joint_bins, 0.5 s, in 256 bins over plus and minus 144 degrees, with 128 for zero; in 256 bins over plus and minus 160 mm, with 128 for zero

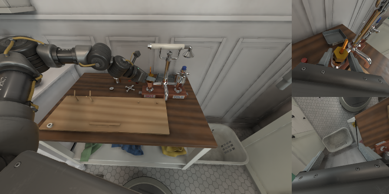R joints -27 147 43 96 -84 48 134, 472 -359 271, 0 0 -100, 0 100 0, 110. L joints 106 45 -104 117 -34 -20 -63, 621 139 128, 65 -52 -55, -63 -78 0, 51. Torso joints 577. Base. Head 16 44. Camera 129 23 457, 69 20 -70, 27 -96 0

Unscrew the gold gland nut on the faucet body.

128 128 128 128 128 128 128 255 127 119 122 96 129 186 92 118 128 128 128 128 128 128
